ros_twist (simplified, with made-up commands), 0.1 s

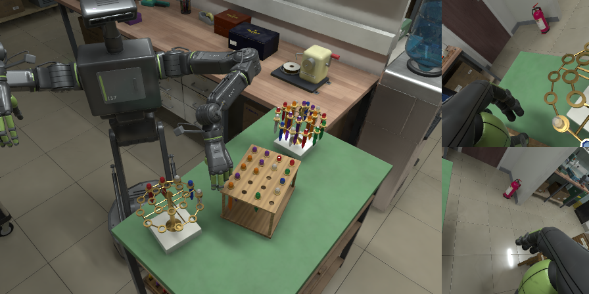R 397 -299 414, -1 1 -100, 100 0 -1, 96, tips 15 -12 123, 21 106 124, 4 106 125, -13 107 122, -28 104 102. L 570 249 215, 0 -1 -100, -100 -5 0, 24, tips 15 -27 125, 24 -66 125, 6 -66 125, -10 -40 66, -21 -39 60. Base. Camera 1297 84 1067, -71 18 -68, 25 97 0

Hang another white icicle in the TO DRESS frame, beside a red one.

right_twist: {linear: {x: 0.000, y: 0.004, z: 0.001}, angular: {x: 0.00, y: 0.00, z: 0.00}}
right_gripper: {position: 0.096}
right_thumb: {thumb_x: 0.000, thumb_y: 0.000, thumb_z: 0.000}
right_index: {index_x: 0.000, index_y: 0.000, index_z: 0.000}
right_middle: {middle_x: 0.000, middle_y: 0.000, middle_z: 0.000}
right_ring: {ring_x: 0.000, ring_y: 0.000, ring_z: 0.000}
right_little: {little_x: 0.000, little_y: 0.000, little_z: 0.000}
left_twist: {linear: {x: 0.045, y: 0.230, z: -0.003}, angular: {x: -0.01, y: -0.01, z: 0.19}}
left_gripper: {position: 0.024}
left_thumb: {thumb_x: 0.000, thumb_y: 0.000, thumb_z: 0.000}
left_index: {index_x: 0.000, index_y: 0.000, index_z: 0.000}
left_middle: {middle_x: 0.000, middle_y: 0.000, middle_z: 0.000}
left_ring: {ring_x: 0.000, ring_y: 0.000, ring_z: 0.000}
left_little: {little_x: 0.000, little_y: 0.000, little_z: 0.000}
cmd_vel: {linear: {x: 0.000, y: 0.000}, angular: {z: 0.00}}
